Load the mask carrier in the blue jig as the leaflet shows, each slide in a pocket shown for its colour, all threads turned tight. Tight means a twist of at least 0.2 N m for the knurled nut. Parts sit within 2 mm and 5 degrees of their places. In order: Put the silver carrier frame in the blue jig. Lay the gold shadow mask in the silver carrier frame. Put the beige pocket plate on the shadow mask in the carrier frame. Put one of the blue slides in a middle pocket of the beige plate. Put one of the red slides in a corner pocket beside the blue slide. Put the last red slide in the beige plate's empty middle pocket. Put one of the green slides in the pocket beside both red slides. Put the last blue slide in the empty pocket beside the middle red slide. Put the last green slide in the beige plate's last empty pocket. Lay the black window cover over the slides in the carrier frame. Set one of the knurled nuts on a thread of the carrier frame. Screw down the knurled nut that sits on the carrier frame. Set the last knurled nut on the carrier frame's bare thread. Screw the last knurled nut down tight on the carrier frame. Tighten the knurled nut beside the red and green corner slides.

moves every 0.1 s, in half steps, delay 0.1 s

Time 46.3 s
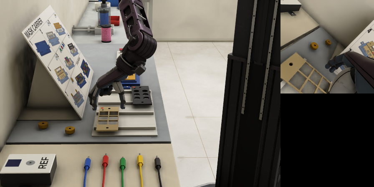C522 R475617507501600500400501498067t513499605i520579606m505579605r492534555l482533550e494538566

R502500498
R502498500
hold
R504498501502500500500
hold
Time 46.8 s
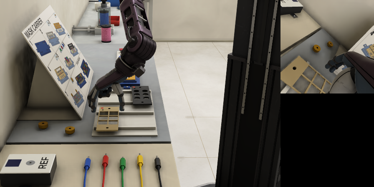C522 R475617505500600500400500498067t513499605i520579606m505579605r492534555l482533550e495539565

R502510500
R504524501
R504530501
R504526501
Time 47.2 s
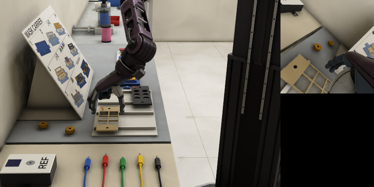C522 R475619505501600500400501498067t513499605i520579606m505579605r492534555l482533550e496540564

R504520501
R504518501
R502512500
hold
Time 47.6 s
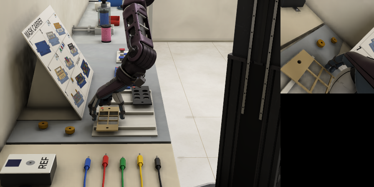C522 R475624505501600500400501498067t513499605i520579606m505579605r492534555l482533550e499543563

hold
Rt500503500i500497500m500497500
Rt500505500i500496500m500495500
Ri500496500
Rt500505500i500496500m500495500
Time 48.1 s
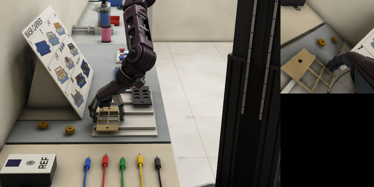C522 R475625505501600500400501498063t513502605i520577606m505577605r492534555l482533550e499544563

Rt500505500i500496500m500495500
Rt499500500i500496500m500498500
Rt500502500i501500500
Rt500504500i500501500r500500499l500500499
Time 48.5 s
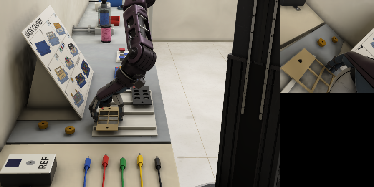C522 R475625505501600500400501498057t513504604i520573605m505573606r492534555l482533550e499544563

Ri500501500r500500498l500500498
Ri499499500
Rm500498500r500500498
hold
hold
